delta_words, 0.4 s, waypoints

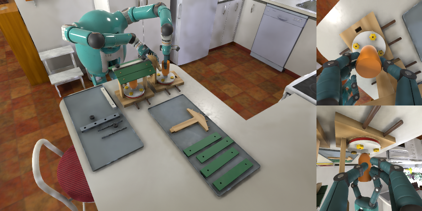R -22 751 1224, 71 53 -46, 54 1 84, 3, tips 0 -11 145, 12 10 147, -12 10 146. L 50 725 1154, 0 100 0, -14 0 -99, 44, tips 0 30 145, 12 -29 146, -12 -31 146. Base. Camera 874, 0 69 72, 100 0 0

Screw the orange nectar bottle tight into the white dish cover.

R right 1 close 1t500500500i500500500m500500500 L left 1 down 4 away 1 cw 42 close 15t500473490i500521494m500524493 B500500500
